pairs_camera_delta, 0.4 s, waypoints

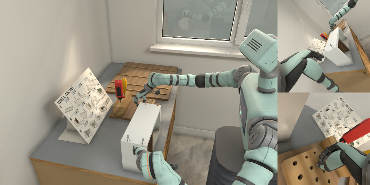R 11 80 1461, 2 85 52, -100 6 -7, 9, tips 13 29 104, 20 51 105, 5 50 105. L 9 266 860, -8 70 71, 34 69 -64, 81, tips 12 10 103, 20 -89 104, 5 -90 106. Base. Camera 912, -2 -85 -52

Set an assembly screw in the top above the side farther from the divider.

R: grip=-9 thumb thumb_x=+1 thumb_y=+9 thumb_z=-2 index index_x=-1 index_y=-5 index_z=-1 middle middle_x=+0 middle_y=-5 middle_z=-1 | L: position x=+0 y=+0 z=+0 thumb thumb_x=+0 thumb_y=+0 thumb_z=+0 index index_x=+0 index_y=+0 index_z=+0 middle middle_x=+0 middle_y=+1 middle_z=+0 | base forward=+0 left=+0 turn_left=+0.0
